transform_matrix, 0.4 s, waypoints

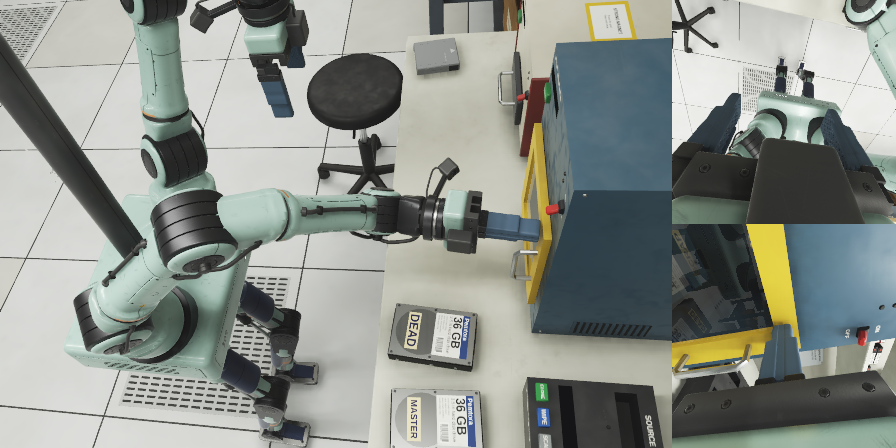R 624 -34 264, 99 -13 0, 0 1 100, 0. L 273 112 422, 0 0 -100, 0 -100 0, 94. Camera 518 -506 981, -21 54 -82, 98 13 -16
right matrix: 0.131 0.000 0.991 0.624 0.991 0.006 -0.131 -0.034 -0.006 1.000 0.001 0.264; gripper: 0.000
left matrix: 1.000 0.001 0.002 0.273 0.001 -1.000 0.000 0.112 0.002 0.000 -1.000 0.422; gripper: 0.094

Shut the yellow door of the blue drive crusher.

right matrix: 0.081 -0.022 0.996 0.621 0.997 0.001 -0.081 -0.053 0.001 1.000 0.022 0.300
left matrix: 1.000 0.001 0.000 0.275 0.001 -1.000 0.000 0.112 0.000 0.000 -1.000 0.422
